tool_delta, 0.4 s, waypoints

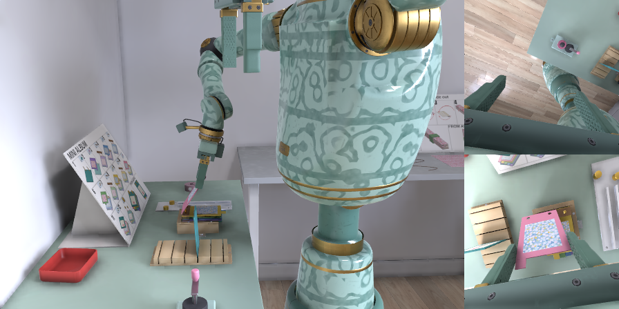R -95 382 1208, -25 97 -1, -4 0 100, 79. L 10 29 638, 0 100 0, -24 0 97, 110. Base. Camera 1321, 0 25 97, 100 1 0

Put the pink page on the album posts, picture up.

R443523523500558500495 L500500500 B500500500
